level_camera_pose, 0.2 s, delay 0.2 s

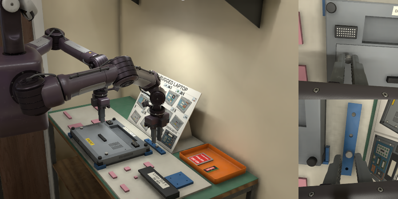R 43 726 1384, 0 100 0, 73 1 68, 23. L -223 701 1541, 1 100 0, 51 -1 -86, 11. Base. Camera 1564, 1 36 93, 100 -1 0
R511681596500600500573501568023 L444675635501600500551499414011 B500500500

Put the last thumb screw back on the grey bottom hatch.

R511683596500600500573500568023 L439675638500600500559500419000
